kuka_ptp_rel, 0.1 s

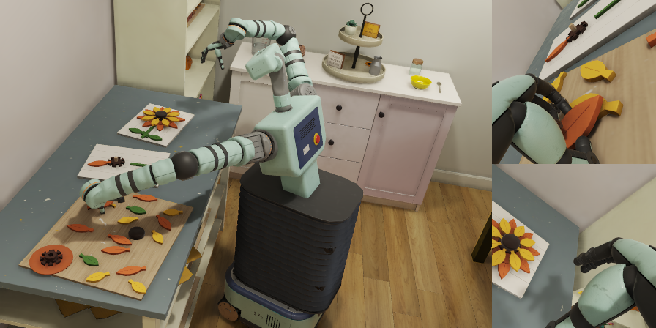R joints 146 68 -83 107 -118 107 -144, 516 -111 299, 0 0 -100, 100 0 0, 81, tips 13 -10 103, 18 89 104, 3 90 105. L joints 78 102 -97 52 -27 86 59, 485 614 11, 8 -18 -98, -75 63 -18, 17, tips 14 -19 90, 14 -59 91, 5 -37 56. Torso joints 102. Base. Camera -541 1630 1173, 36 -75 -56, -86 -49 10

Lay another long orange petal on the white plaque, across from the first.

R: PTP_REL {A1 -0.02, A2 0.08, A3 0.01, A4 0.06, A5 0.01, A6 -0.02, A7 0.00}
L: PTP_REL {A1 1.61, A2 0.90, A3 0.39, A4 1.39, A5 -2.91, A6 -1.16, A7 2.35}
L: GRIP(12.8)
